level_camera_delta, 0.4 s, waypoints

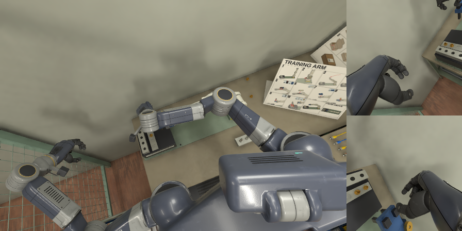R -214 766 333, 18 97 18, -71 0 70, 13, tips 15 27 125, 15 66 126, 7 44 74, -10 40 66, -21 39 60. L -510 705 146, 1 100 0, -10 0 -100, 34, tips 15 -22 124, 24 -71 125, 6 -71 125, -10 -40 66, -21 -39 60. Base. Camera 1065, -12 91 40, 99 13 0

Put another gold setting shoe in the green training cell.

R634478560500504499499t500501500i500500500m500500500r500500499l500500500 L501500501500500500501t500500500m500500500r500500500l500500500 B500500500
